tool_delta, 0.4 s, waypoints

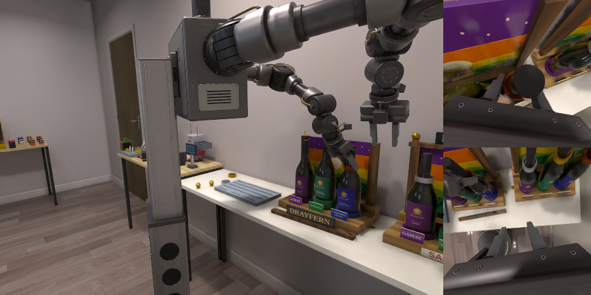R 475 152 784, 24 94 25, 72 0 -69, 41. L 512 300 1058, 56 82 9, 16 0 -99, 52. Base. Camera 542, -1 19 98, 100 4 0

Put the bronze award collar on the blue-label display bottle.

R500500500 L499500501500500500520 B500500500
